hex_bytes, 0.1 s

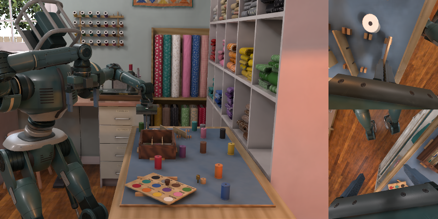R -309 293 1342, 0 100 0, 66 0 75, 110. L -87 509 1835, 0 100 0, -100 0 -3, 3. Base. Camera 560, 0 22 98, 100 -1 0

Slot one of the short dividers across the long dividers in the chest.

8008008008008008000008467F773B80480275EFFC800800800
